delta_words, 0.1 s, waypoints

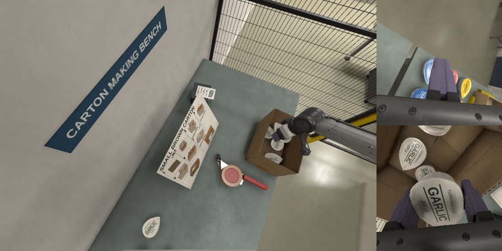R 436 689 221, 1 100 -1, -94 0 -34, 62. L 82 669 -576, 58 68 -45, -14 -45 -88, 0. Base. Head 0 69. Camera 1766, 0 93 36, 100 0 0

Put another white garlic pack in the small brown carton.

R right 3 down 60 away 4 cw 1 close 1 L right 0 open 1 B500500500 E498500
